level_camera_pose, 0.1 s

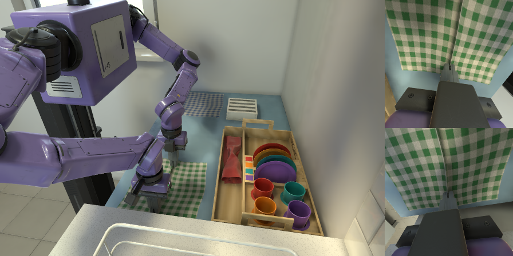R -119 570 465, 0 100 0, 98 0 -18, 2. L -78 569 670, 0 100 -1, -98 0 18, 2. Base. Camera 1405, -1 54 84, 100 2 0
R470642366500600500598500482002 L481642417500600499402500518002 B500500500

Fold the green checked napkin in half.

R471636367500600500598500482003 L481636418500600499402500518003
